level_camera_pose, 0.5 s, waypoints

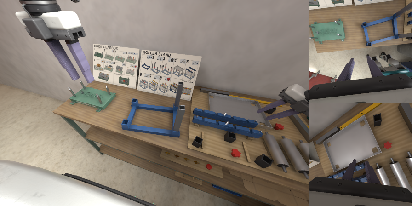R 553 405 323, -8 95 31, 61 29 -74, 36. L -245 186 308, 0 100 0, 96 0 -27, 50. Base. Head 15 45. Camera 525, 0 71 70, 100 0 0
R638601331492595531561529426036 L439547327500600500596500473050 B500500500 E500500

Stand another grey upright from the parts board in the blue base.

R674607321511586550584519449036
